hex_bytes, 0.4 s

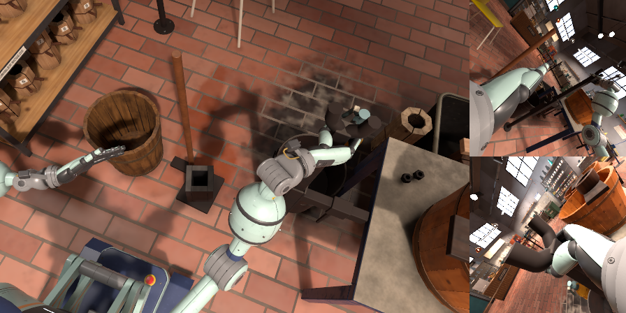R 297 657 374, 36 10 93, 93 5 -37, 18, tips 8 32 122, 17 70 123, 4 60 123, -12 69 121. L -307 920 311, 89 0 -45, -45 -3 -89, 28, tips 55 -104 75, 26 -140 101, 5 -154 102, -18 -145 97. Camera 1719, 6 92 39, 100 -7 0

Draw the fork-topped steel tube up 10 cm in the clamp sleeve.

8458007EF800800800F95800800800800800800800800800800800800800800800800800800B35800800800800800800800800800800800800
